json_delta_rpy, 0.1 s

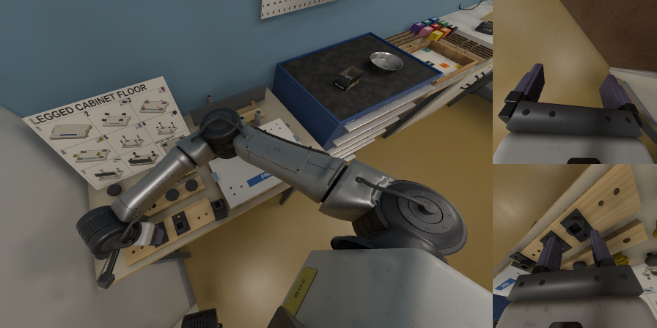R 453 101 931, 0 0 -100, 79 61 0, 50. L 78 362 393, -31 43 -84, 93 31 -19, 94. Base. Head -51 62. Camera 200 -50 1470, 30 -37 -88, -78 -63 0

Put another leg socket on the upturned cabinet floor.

{"right": {"position": {"x": -0.2, "y": 0.4, "z": -5.0}}}
